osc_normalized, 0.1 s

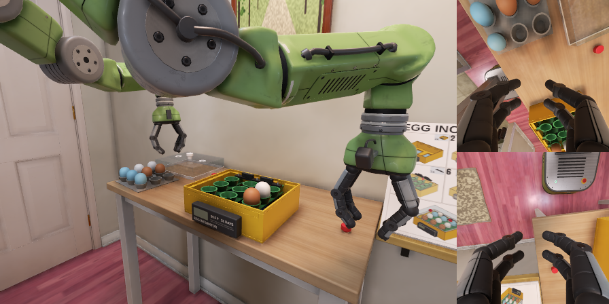R 396 -338 126, 0 0 -100, 0 100 0, 31, tips 18 -24 147, 18 23 147, -18 24 147, -18 -24 147. L 416 294 157, -3 -12 -99, 95 -32 1, 39, tips 18 27 147, 18 -28 146, -18 -28 146, -18 27 146. Base. Camera -21 -409 320, 71 67 -21, 69 -73 0

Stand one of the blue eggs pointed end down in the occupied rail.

[0.000, 0.000, 0.000, 0.000, 0.000, 0.000, 0.50, 0.000, 0.000, 0.000, 0.000, 0.000, 0.000, 0.000, 0.000, 0.000, 0.000, 0.000, 0.000, -0.098, 0.128, -0.041, -0.009, 0.004, 0.118, 0.38, 0.000, 0.000, 0.000, 0.000, 0.000, 0.000, 0.000, 0.000, 0.000, 0.000, 0.000, 0.000, 0.000, 0.000, 0.000]
